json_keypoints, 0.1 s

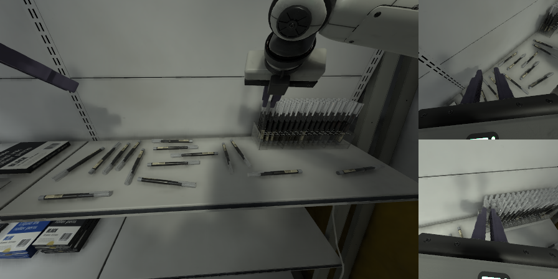R 586 -56 1253, 75 -8 -65, -9 -100 2, 9. L 405 405 1314, 70 -23 -67, -31 -95 0, 30. Base. Head 13 31. Camera 158 20 1367, 84 20 -51, 23 -97 0
{"right": {"points": [495.6, -46.4, 1331.7, 587.2, -41.8, 1252.8, 584.4, -71.1, 1253.4]}, "left": {"points": [320.8, 432.7, 1394.3, 397.7, 381.3, 1313.9, 413.0, 428.7, 1313.7]}, "base": [0.0, 0.0, 0.000], "head": [0.230, 0.540]}

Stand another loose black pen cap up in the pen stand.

{"right": {"points": [495.4, -46.5, 1332.5, 586.5, -45.4, 1253.8, 584.7, -65.7, 1254.0]}, "left": {"points": [320.7, 433.0, 1394.1, 397.6, 381.6, 1313.7, 413.0, 428.9, 1313.5]}, "base": [-0.1, 0.0, 0.000]}
